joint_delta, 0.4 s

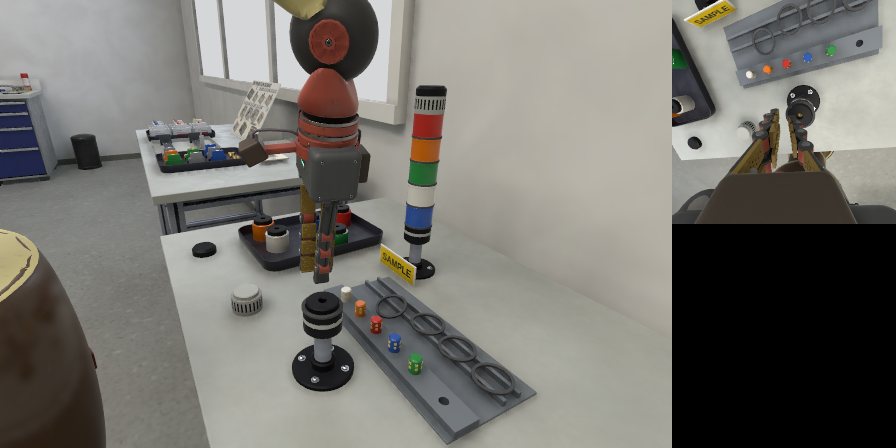R joints 39 7 36 104 21 36 -22, 426 -249 159, 11 18 -98, -55 -81 -21, 14. Torso joints 208. Camera 93 -549 405, 71 58 -39, 63 -77 1

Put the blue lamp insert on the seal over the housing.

R502496487496491519520516
